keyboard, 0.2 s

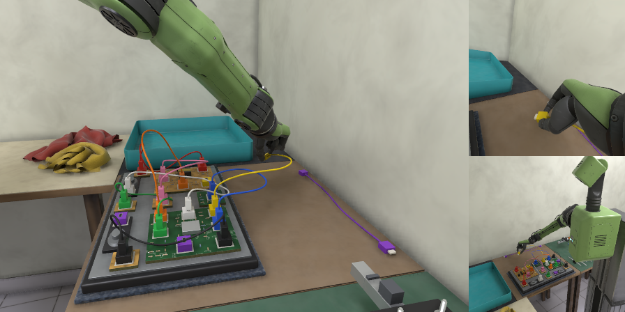R 78 255 764, -8 92 39, 68 -24 70, 6, tips 16 34 125, 16 63 126, 7 45 62, -10 43 55. Base. Camera 359, 0 32 95, 100 1 0

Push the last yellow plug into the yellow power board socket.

> a20 r5 s3 k8 q10 l7 x6 index 0 -1 -1
